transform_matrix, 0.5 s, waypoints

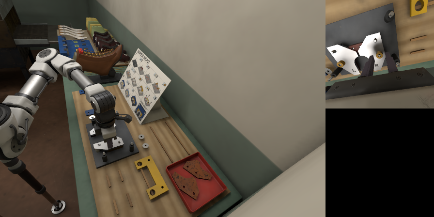R 556 -14 80, 0 -1 -100, 7 -100 1, 32. Base. Camera 533 -443 649, 39 65 -65, 91 -40 15
matrix: 0.997 0.074 0.003 0.556 0.074 -0.997 -0.007 -0.014 0.002 0.007 -1.000 0.080; gripper: 0.032
base: 0.000 0.000 0.000

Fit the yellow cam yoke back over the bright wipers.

matrix: 0.881 -0.473 -0.003 0.610 -0.473 -0.881 -0.005 -0.075 0.000 0.006 -1.000 0.111; gripper: 0.050
